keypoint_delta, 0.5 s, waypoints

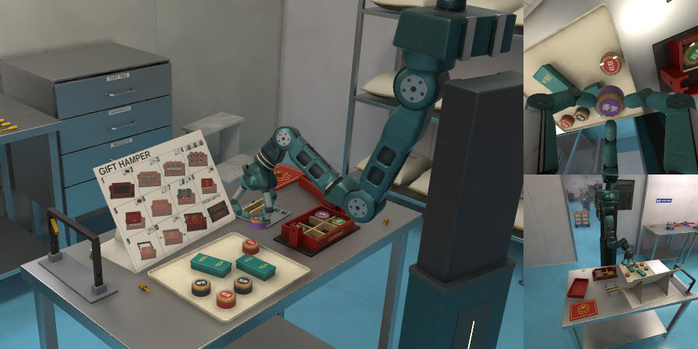R 21 815 1572, 1 99 -13, 100 -2 -9, 43, tips 0 -31 137, 25 15 136, -26 15 136. Base. Camera 936, 2 40 92, 100 -4 0

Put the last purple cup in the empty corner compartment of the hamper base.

R666517594518499485485495472t500502499i496496498m504496498
